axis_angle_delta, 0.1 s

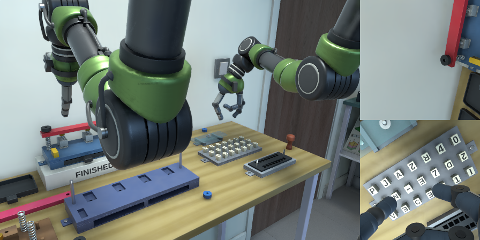R 553 -331 144, 0 -6 -100, -44 -90 6, 17, tips 0 -34 146, 12 21 146, -12 -22 98. L 636 221 303, 83 0 -55, -55 0 -83, 126, tips 0 75 145, 12 -74 147, -12 -74 147. Base. Camera -135 384 471, 77 -55 -34, -58 -82 2

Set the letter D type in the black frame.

right position: 0.0 0.0 0.0; gripper: 0.0; thumb: 0.0 1.9 0.1; index: 0.0 0.0 0.0; middle: 0.0 0.0 0.0
left position: 0.0 0.0 0.0
base: 0.0 0.0 0.0
